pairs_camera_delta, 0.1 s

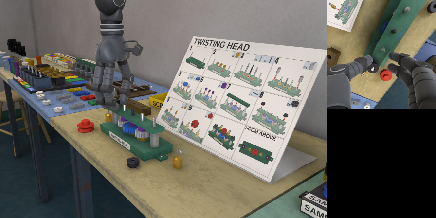R -131 -24 825, 1 95 31, -46 28 -84, 37, tips 0 -33 178, 15 26 178, -15 26 178. Base. Camera 334, 0 -95 -31

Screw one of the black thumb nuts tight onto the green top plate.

position x=-10 y=+5 z=-14 rotation rx=-0.3 ry=-0.2 rz=+0.1 grip=-8 thumb thumb_x=+0 thumb_y=+7 thumb_z=-2 index index_x=+0 index_y=+0 index_z=+0 middle middle_x=+0 middle_y=+0 middle_z=+0 | base forward=+0 left=+0 turn_left=+0.0
